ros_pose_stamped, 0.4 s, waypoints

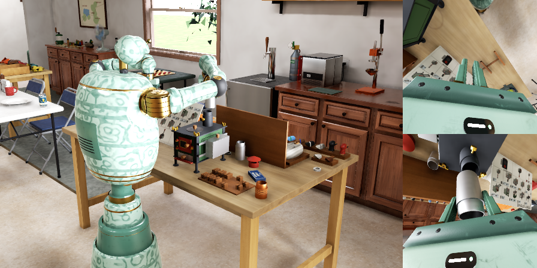R 601 3 369, 34 24 -91, -58 81 0, 55. L 398 281 330, 0 0 -100, -57 82 0, 14. Base. Camera -990 -1559 872, 66 68 -31, 72 -70 0
right_pose: {position: {x: 0.6011, y: 0.0027, z: 0.3693}, orientation: {x: -0.297, y: 0.930, z: 0.064, w: 0.204}}
right_gripper: {position: 0.0554}
left_pose: {position: {x: 0.3975, y: 0.2806, z: 0.3298}, orientation: {x: -0.298, y: 0.955, z: -0.002, w: 0.001}}
left_gripper: {position: 0.0138}
base: {forward: 0.0000, left: 0.0000, turn_left: 0.000}

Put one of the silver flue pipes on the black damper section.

right_pose: {position: {x: 0.6034, y: 0.0181, z: 0.3654}, orientation: {x: -0.303, y: 0.928, z: 0.068, w: 0.204}}
right_gripper: {position: 0.0453}
left_pose: {position: {x: 0.3971, y: 0.2799, z: 0.3294}, orientation: {x: -0.298, y: 0.955, z: -0.002, w: 0.001}}
base: {forward: -0.0001, left: 0.0000, turn_left: 0.000}
